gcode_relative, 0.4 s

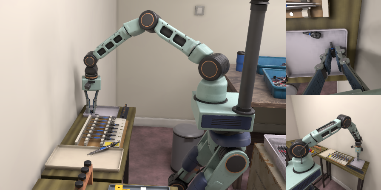R 607 -231 826, 3 -9 -100, 98 22 1, 13. Base. Camera 300 1355 1471, 2 -94 -33, -100 -3 4

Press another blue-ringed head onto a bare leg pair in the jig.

G91 G1 X-10.3 Y8.6 Z40.5 A0.5 B0.3 C8.6 S0.0
